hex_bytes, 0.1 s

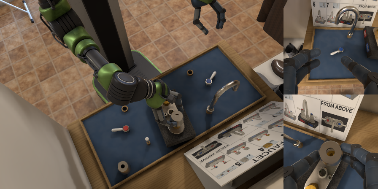R 30 746 267, 50 78 -37, -58 -2 -82, 37, tips 0 -28 145, 12 26 146, -12 26 146. L 188 703 600, 31 65 -70, -92 0 -40, 39, tips 0 28 145, 12 -27 147, -12 -27 147. Base. Camera 914, -10 90 43, 99 12 0

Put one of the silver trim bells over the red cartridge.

7E17FC823800800800D31800800800800800800800800800800800800800800800B1F800800800800800800800800800800800800
